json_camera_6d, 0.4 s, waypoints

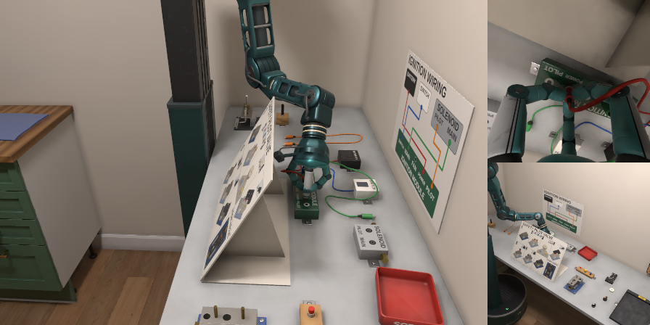R 167 79 1044, -4 88 48, 19 -46 86, 9, tips 0 -13 135, 12 7 136, -10 6 136. Base. Camera 1490, -3 -87 -50
{"arm": {"position": [0.167, 0.079, 1.044], "rotation": [-0.980, -0.127, 0.152, 0.194, -0.464, 0.864], "gripper": 0.009, "thumb": [0.000, -0.013, 0.135], "index": [0.012, 0.007, 0.136], "middle": [-0.010, 0.006, 0.136]}, "base": [0.000, 0.000, 0.000]}

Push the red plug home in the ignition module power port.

{"arm": {"position": [0.167, 0.089, 1.050], "rotation": [-0.980, -0.127, 0.152, 0.194, -0.465, 0.864], "gripper": 0.000, "thumb": [0.000, 0.003, 0.124], "index": [-0.010, -0.005, 0.117], "middle": [0.009, -0.005, 0.117]}, "base": [0.000, 0.000, 0.000]}
